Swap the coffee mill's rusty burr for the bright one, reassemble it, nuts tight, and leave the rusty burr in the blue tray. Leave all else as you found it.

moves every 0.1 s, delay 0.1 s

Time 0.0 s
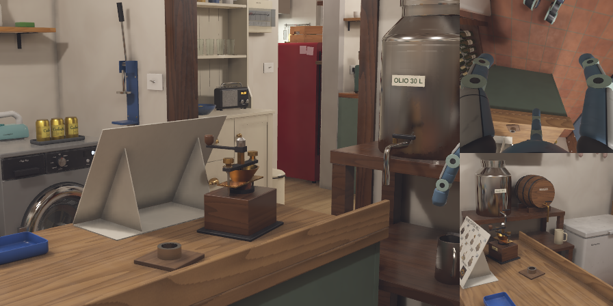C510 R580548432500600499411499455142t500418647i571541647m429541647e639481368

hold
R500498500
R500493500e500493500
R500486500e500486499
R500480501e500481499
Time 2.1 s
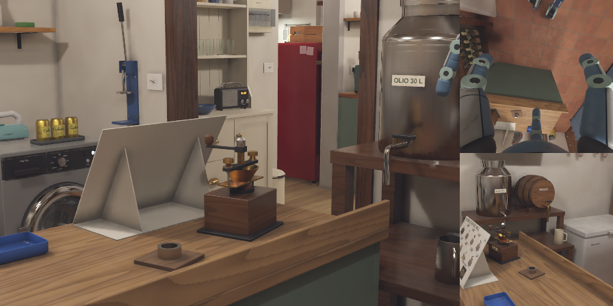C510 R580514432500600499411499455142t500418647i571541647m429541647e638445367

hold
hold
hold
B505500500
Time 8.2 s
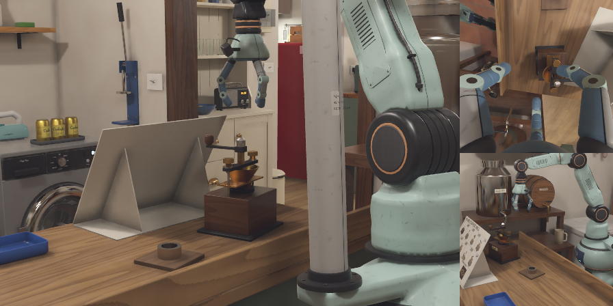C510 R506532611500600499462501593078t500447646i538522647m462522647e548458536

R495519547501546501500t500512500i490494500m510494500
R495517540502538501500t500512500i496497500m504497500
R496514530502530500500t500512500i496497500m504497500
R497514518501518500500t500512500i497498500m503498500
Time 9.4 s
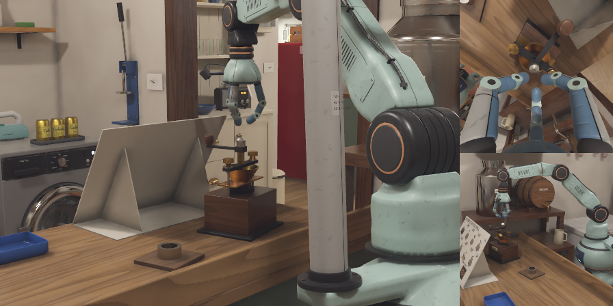C510 R503545636500600500543500590029t500475646i518511645m482511645e541476557

R498511498
R497518497
R498523497500501501500
R499523498
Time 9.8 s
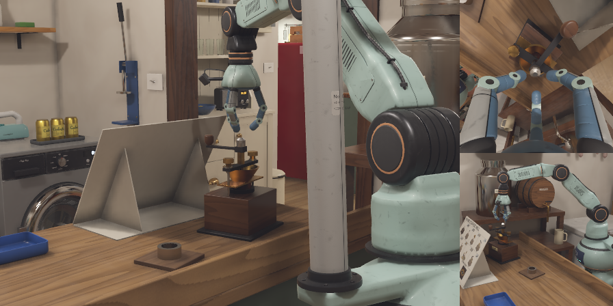C510 R503550635500600500543500590039t500472647i524514646m476514646e540476557

R500518499500500500500
R500511500
R500505500
hold
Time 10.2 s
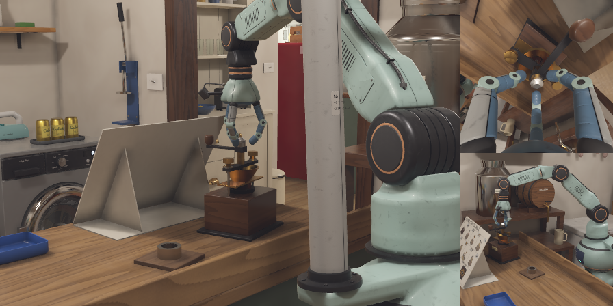C510 R502558634500600500544500590040t500472647i524514646m476514646e540477558

hold
hold
Rt500512500i490494500m510494500
hold
Rt500503500i498498500m502498500
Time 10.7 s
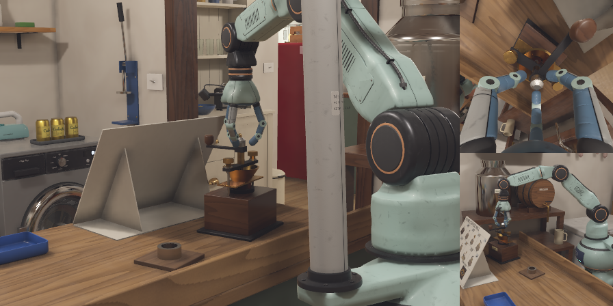C510 R502558634500600500544500590035t500475647i522513647m478513647e540476558

Rt500505498i493496497m507496497
Rt500511495i486492493m514492493
Rt500517492i479488488m521488488
hold
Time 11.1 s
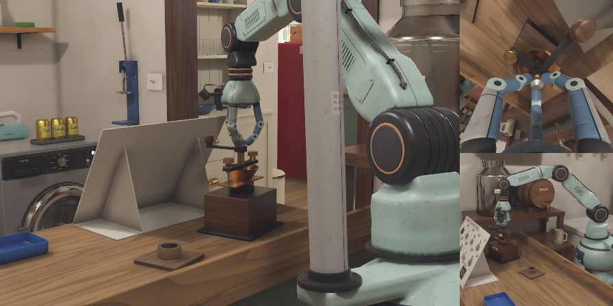C510 R502558634500600500544500590018t500484646i515508646m485508646e540476558

hold
R500499500500496500500
R500499500500488500500
R500499500500483500500
R500499500500482500500
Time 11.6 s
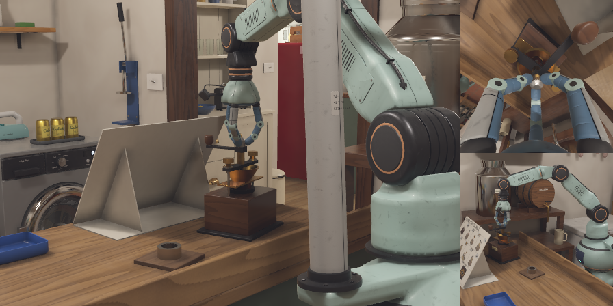C510 R502558634500600500536500593016t500484645i514508645m485507645e540477558

R500499500500482500500
R500499500500481500500
R500499500500481500500i482489489m520492489
R500499500500482500500
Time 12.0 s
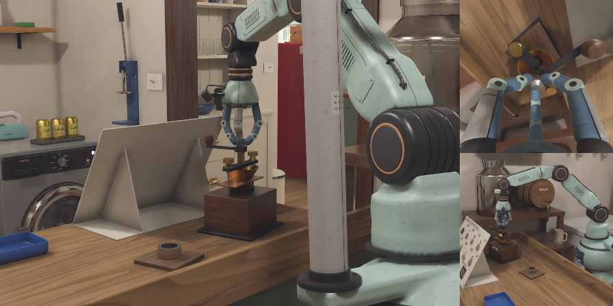C510 R502558634500600500509500600016t500484646i514508645m485507645e540477558

R500499500500486500500
R499500500500493500500
hold
hold
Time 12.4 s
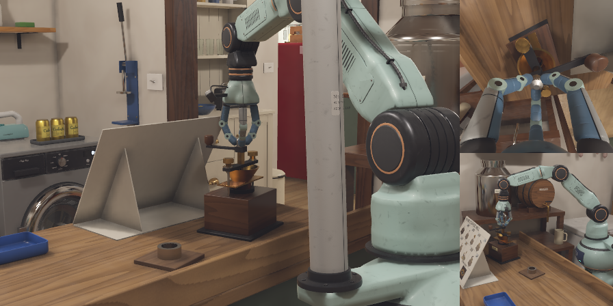C510 R502558634500600500489500599016t500484645i514508645m486507645e540477558

R500499500500478500500i483489490m519492490
R500499500500455500500t500513494i485489491m518493491
R499499500500447499500t500512494i485490491m517493491
R499500500500446499500t500511495i486490492
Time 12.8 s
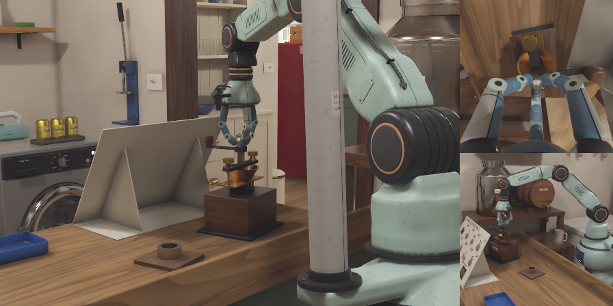C510 R502558634499600500458500591016t500484646i514508646m486508646e540476558

R499500500500446500500i486491492m516494492
R499500499500445500500
R499500499500446499500
R499500499500446499500i487491493
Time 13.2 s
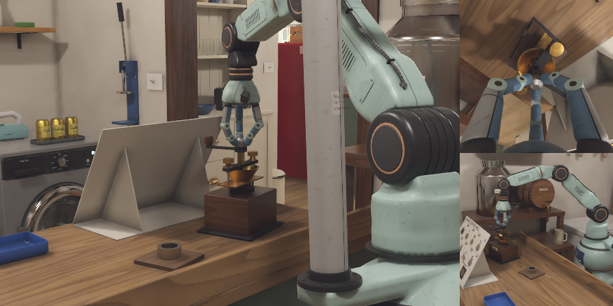C510 R502558634499600500405499532016t500484646i514508646m486508646e540476558

R499500499499446499500
R500500499499446500500
R500500499500446500500
R500500499500446500500t500511495i487492493m515495493
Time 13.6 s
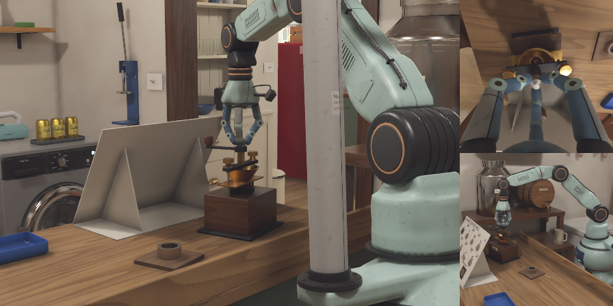C510 R502558634500600500412499453017t500484646i515508646m486507646e540477558

R500500499500446499500
R500500499500446499500
R500500499500446500500
R500500499500450500500
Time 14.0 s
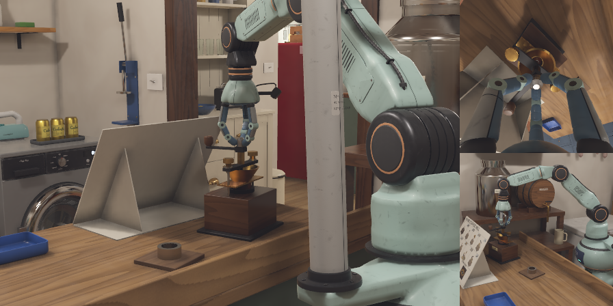C510 R502558634500600500475500403017t500484646i515508646m486508646e540477558

R500500499500469500500
R500500499500489500500
hold
hold
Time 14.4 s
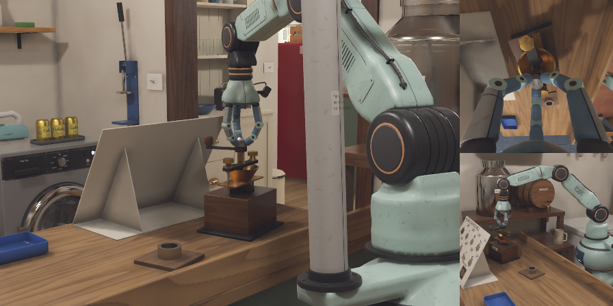C510 R502558634499600500522500403017t500484646i515507646m486508646e540476558

R500500500500502500500t500508496i489495495m510496495
R500500500500507500500t500503499i496498499m504499499
R500500499500526500500t500499500i501500500m499500500
R500500499500546500500t500497500i502502500m497501500
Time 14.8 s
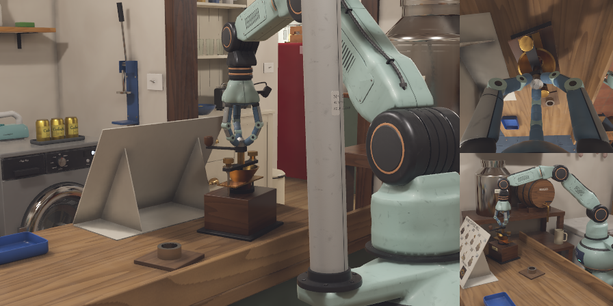C510 R502558634499600500518500402017t500483646i516507646m486508646e540476558

R500500500500554500500t500495500i504503500m495502500
R500500500500555500500t500495500i504504500m494503500
R500500500500556501500
R500500500500556501500
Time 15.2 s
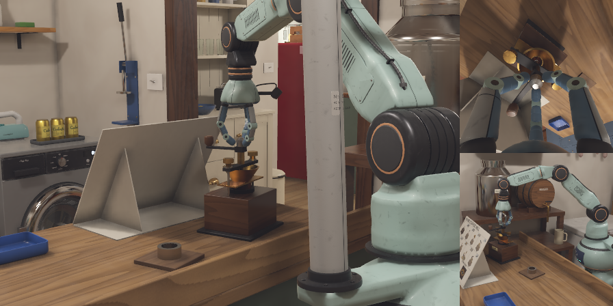C510 R502558634500600500446500416027t500478647i519510646m482510646e540476558

R500500500500556500500
R500500500500555500500
R500500500500556500500
R500500501500556501500
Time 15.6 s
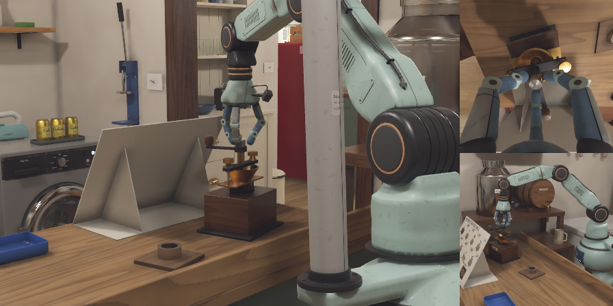C510 R502558634500600500401500484032t500476647i521511646m479512646e540476558

R500500501500555501500
R501500500500556500500
R500500499500556500500
R500500500500556501500
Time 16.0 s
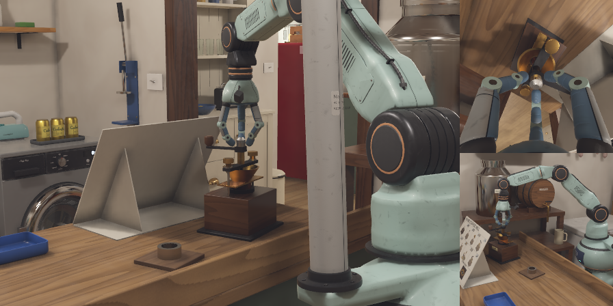C510 R502558634500600500423500564032t500476647i521511646m479512646e540477558

R500500500500556501500
R500500500500556500500
R500500500500556500500
R500500500500556501500
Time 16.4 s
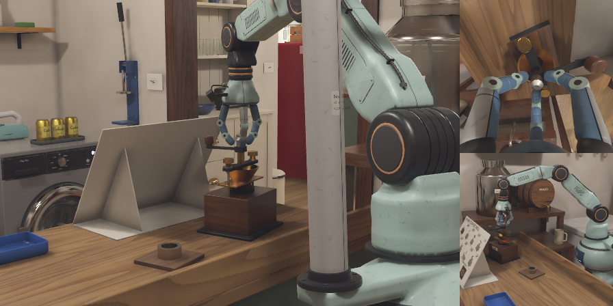C510 R502558634500600500496500600032t500476647i521511646m479512646e540477558

R500500500500555501500
R500499500500556500500
R500500500500556500500
R500500500501556500500
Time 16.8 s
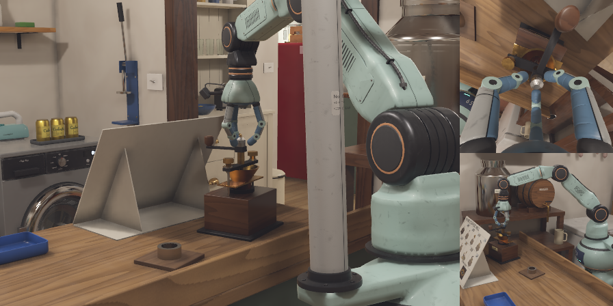C510 R502558634500600500572501570032t500476647i521511646m479512646e540477558

R500500500501556500500
R500500500500556500500
R500500500500556501500
R500500500500552501500
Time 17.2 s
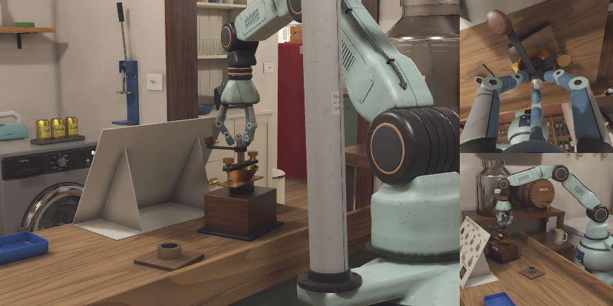C510 R502558634500600500600500493032t500476647i521511646m479512646e540477558

R500499500500533500500
R500500500
hold
R500500500500500500500
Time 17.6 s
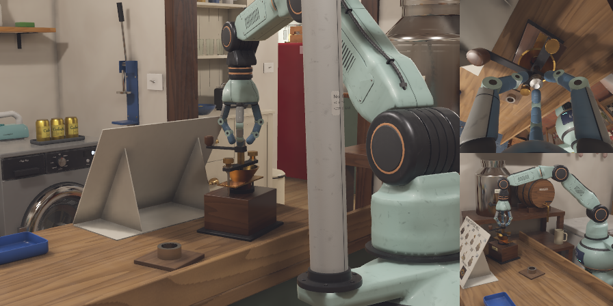C510 R502558634500600500584500445032t500476647i521511646m479512646e540477558

hold
Rt500505500i496498500m504498500
Rm508496500
Rt500505500i496498500m505497500
Rt500505500i496498500m504498500
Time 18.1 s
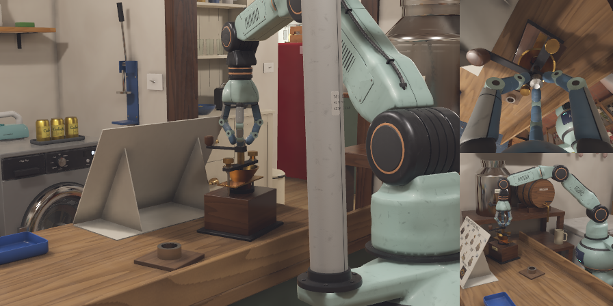C510 R502558634500600500584500445023t500480647i518510646m484509646e540477558

Rt500504500i496498500m503498500
Rt500501500i499500500m501500500
Rt500505497i494497496m506496496
Rt500509495i488493493m512493493
R500500500500496500500t500512494i485492492m514492492
